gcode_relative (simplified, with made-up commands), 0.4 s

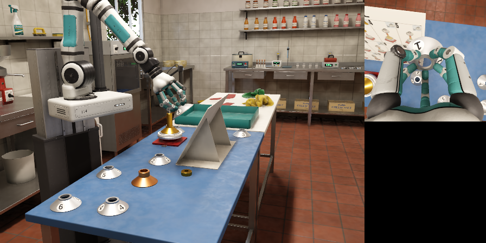R 451 225 277, 50 29 -82, -28 -84 -47, 40, tips 0 -29 145, 27 -9 146, 16 22 146, -17 23 146, -28 -9 145. Base. Camera 1403 -775 543, -66 71 -24, 73 68 -2

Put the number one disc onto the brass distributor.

G91 G1 X-71.1 Y81.4 Z17.8 A0.8 B-1.4 C13.7 S25.4
M100 (little) 0.6 -0.9 1.0
